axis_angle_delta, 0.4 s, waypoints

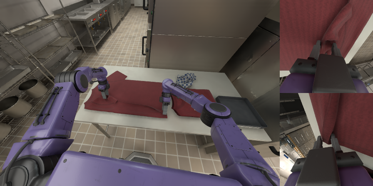R 475 -129 29, -66 -3 -75, 75 3 -66, 32. L 561 372 31, -31 -2 -95, -95 -3 31, 40. Base. Head 8 52. Camera 125 11 686, 61 9 -79, 14 -99 0

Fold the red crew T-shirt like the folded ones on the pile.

right position: 0.0 0.0 0.3; rotation: -0.29 0.88 0.38 0.1; gripper: 3.2
left position: 0.0 0.0 0.0; rotation: 0.36 0.91 -0.20 0.1
base: 0.0 0.0 0.0
